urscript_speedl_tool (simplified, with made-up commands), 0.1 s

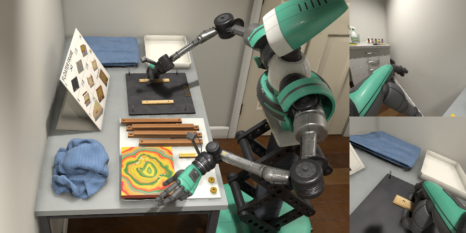R -50 1294 1851, -31 95 -4, -12 0 99, 12, tips 18 28 107, 18 65 108, 6 44 65, -10 43 58, -21 41 53. L 40 1147 1010, -74 66 -9, 16 31 94, 96, tips 15 12 123, 24 -106 124, 6 -106 125, -10 -40 67, -21 -39 59. Base. Camera 1300, 4 63 78, 100 -7 0

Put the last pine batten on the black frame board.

right: speedl(in_tool([0.000, 0.000, 0.000, 0.00, 0.00, 0.00]), a=5)
right: rq_move(208)
right: set_thumb([-0.010, -0.024, 0.010])
right: set_index([-0.009, 0.029, 0.000])
right: set_middle([0.000, 0.000, 0.000])
right: set_ring([0.000, 0.000, 0.000])
right: set_little([0.000, 0.000, 0.000])
left: speedl(in_tool([0.000, 0.000, 0.000, 0.00, 0.00, 0.00]), a=5)
left: rq_move(0)
left: set_thumb([0.000, 0.000, 0.000])
left: set_index([0.000, 0.000, 0.000])
left: set_middle([0.000, 0.000, 0.000])
left: set_ring([0.000, 0.000, 0.000])
left: set_little([0.000, 0.000, 0.000])
set_base([0.000, 0.000, 0.00])
